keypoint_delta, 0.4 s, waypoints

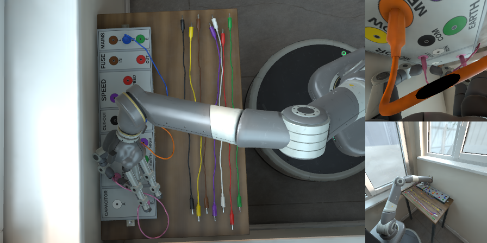R -204 1307 -11, -28 71 -65, 83 -16 -53, 16, tips 0 -21 158, 30 125 157, 0 18 160, -30 125 157. Base. Camera 1373, -1 99 12, 100 1 0

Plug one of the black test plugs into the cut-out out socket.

R526409576495513522505521520t500500500i500500500m500501500r500499500 B500500500
